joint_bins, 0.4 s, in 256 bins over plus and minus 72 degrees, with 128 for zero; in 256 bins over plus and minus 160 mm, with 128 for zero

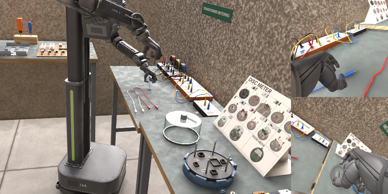R joints 21 112 -32 135 74 -37 39, 395 -343 352, 0 0 -100, 98 17 0, 12, tips 14 22 91, 14 57 92, 5 37 62, -8 34 55, -18 33 50. L joints -24 37 -21 112 19 -27 50, 341 168 37, 6 -52 -85, -99 -11 0, 12, tips 14 -22 90, 14 -57 91, 5 -37 62, -8 -33 55, -18 -33 50. Torso joints 865. Base. Camera 539 -1632 731, -11 91 -40, 98 16 8

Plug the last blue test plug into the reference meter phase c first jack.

128 128 128 128 128 128 128 37 128 128 128 128 128 128 128 128 128 128 128 128 128 128 128 128 125 128 126 126 129 128 39 128 128 128 128 128 128 128 128 128 128 128 128 128 128 128 128 128 128 128
